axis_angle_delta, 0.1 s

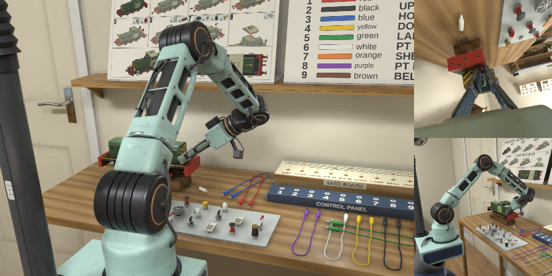R 568 157 921, 0 82 -57, -100 0 0, 11. Base. Camera -542 -390 1376, 88 37 -31, 37 -93 -5

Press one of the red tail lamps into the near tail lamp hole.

position: 0.0 0.0 -0.3; rotation: -0.95 0.25 -0.19 0.2; gripper: 0.0
base: 0.0 0.0 0.0
